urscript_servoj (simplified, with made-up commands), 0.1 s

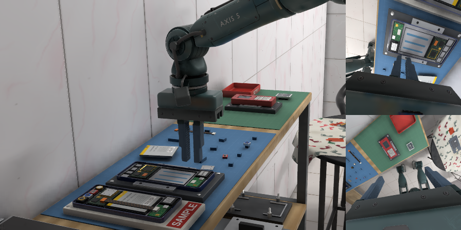R joints 125 7 -95 78 -56 97 -109, 415 30 282, 0 0 -100, 0 -100 0, 110. L joints 13 112 -36 99 109 -66 -75, 315 564 45, -1 1 -100, 95 33 0, 13. Torso joints 353. Camera -260 1240 382, 65 -71 -28, -75 -66 -4
right: servoj([2.1814, 0.1186, -1.6532, 1.3530, -0.9771, 1.6936, -1.8946])
right: rq_move(0)
left: servoj([0.2204, 1.9477, -0.6311, 1.7252, 1.8970, -1.1558, -1.3142])
left: rq_move(225)
set_torso([0.353])

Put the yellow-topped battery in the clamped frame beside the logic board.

right: servoj([2.1802, 0.1204, -1.6540, 1.3584, -0.9779, 1.6904, -1.8920])
left: servoj([0.1304, 1.8561, -0.4579, 1.6851, 1.8270, -1.2351, -1.2222])
left: rq_move(143)
set_torso([0.354])
